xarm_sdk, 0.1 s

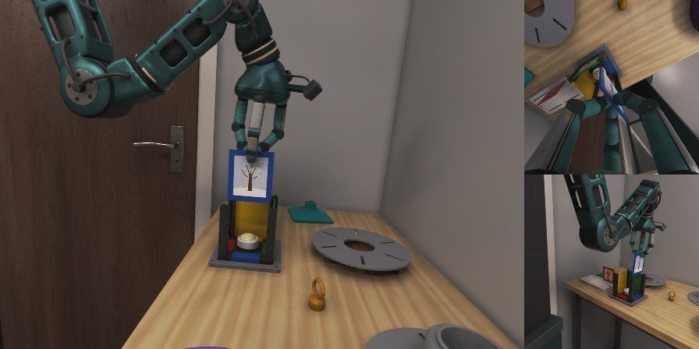R 435 -101 211, -9 4 -100, -98 -18 8, 0, tips 0 -6 151, 9 5 152, -6 3 152. Base. Camera 302 -603 275, 29 94 -19, 96 -28 7
arm.set_servo_cartesian([434.6, -100.7, 211.0, 175.4, 3.4, -80.0])
arm.set_gripper_position(0)
arm.move_thumb(0.0, -6.4, 151.3)
arm.move_index(9.3, 5.4, 152.5)
arm.move_middle(-5.7, 3.3, 151.7)
base.move(0.0, 0.0, 0.0)

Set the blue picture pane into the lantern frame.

arm.set_servo_cartesian([434.9, -100.2, 205.9, 175.3, 3.0, -79.8])
arm.set_gripper_position(111)
arm.move_thumb(0.0, 12.4, 139.3)
arm.move_index(-17.9, -10.2, 131.9)
arm.move_middle(18.6, -10.3, 131.5)
base.move(-0.1, 0.0, 0.0)
